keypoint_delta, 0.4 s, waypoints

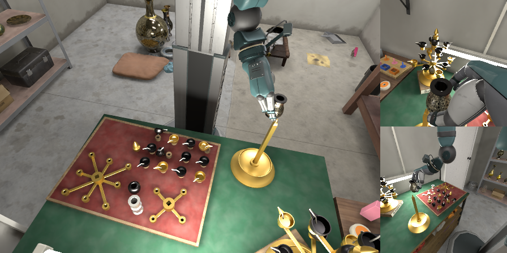R 229 393 390, 51 85 -12, -23 0 -97, 25, tips 14 19 124, 15 73 125, 6 45 63. Base. Camera 700, 3 77 64, 100 -3 0

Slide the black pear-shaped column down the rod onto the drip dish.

R519505498498500489507500518t503524495i503478494m500500500 B500500500
